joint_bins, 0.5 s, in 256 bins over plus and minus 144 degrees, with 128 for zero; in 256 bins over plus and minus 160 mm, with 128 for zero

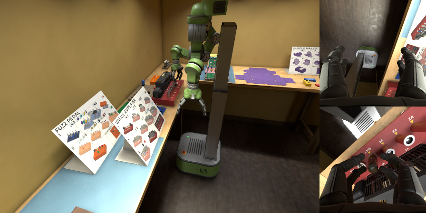R joints -44 -48 67 95 117 152 108, 264 -17 147, -1 0 -100, 60 80 -1, 34, tips 19 -25 146, 18 25 147, -18 25 146, -18 -24 146. L joints 96 -28 86 56 116 152 -153, 44 574 203, 0 0 -100, 99 12 0, 126, tips 18 74 147, 18 -74 147, -18 -74 147, -18 74 147. Torso joints 842. Base. Camera -44 1382 722, 28 -81 -51, -95 -30 -4

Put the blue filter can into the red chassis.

140 125 144 119 125 134 112 69 128 128 128 128 128 128 128 128 128 128 128 128 128 128 128 128 128 128 128 255 128 128 128 128 128 128 128 128 128 128 128 128 128 128 128 128
